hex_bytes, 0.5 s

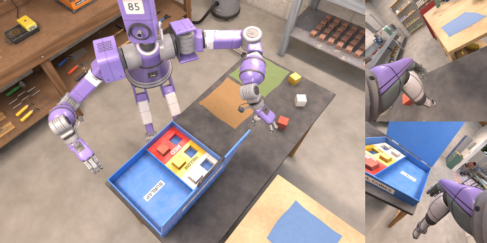R -475 1121 546, 0 100 0, 68 0 -73, 96, tips 15 -12 123, 21 106 124, 4 106 125, -13 107 122. L 323 1149 709, 0 100 0, -85 0 52, 67, tips 15 -6 124, 24 -87 126, 6 -88 125, -10 -40 66. Base. Camera 1300, -5 83 55, 100 6 0

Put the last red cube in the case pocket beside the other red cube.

8008008008008008000008008008008008008008008008008008008008008008008008008004DC8008008008008008008008008008008008006FA9D37E5
